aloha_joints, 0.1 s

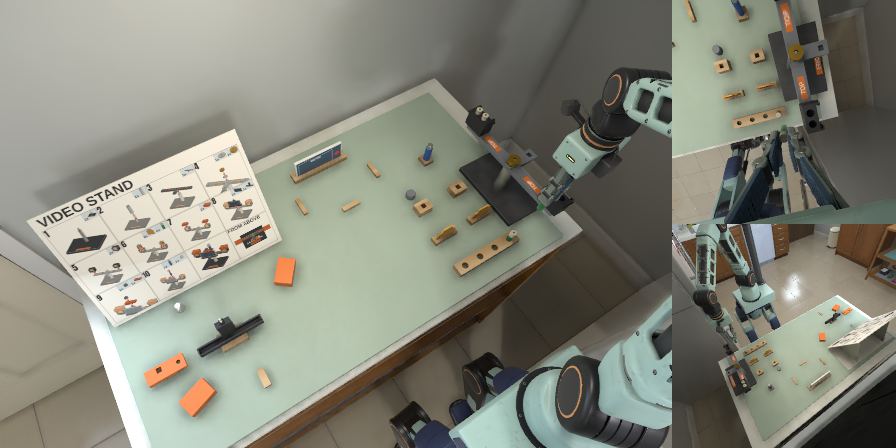R joints 49 11 9 113 -2 56 -38, 344 -263 228, 0 1 -100, -1 -100 -1, 13. Torso joints 377. Base. Camera 169 357 987, 40 -25 -88, -52 -85 0
[0.847, 0.196, 0.161, 1.979, -0.028, 0.972, -0.666, 0.09, 0.377, 0.000, 0.000, 0.000]

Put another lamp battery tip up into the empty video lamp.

[0.891, 0.238, 0.130, 1.861, -0.026, 1.056, -0.744, 0.00, 0.377, 0.000, 0.000, 0.000]
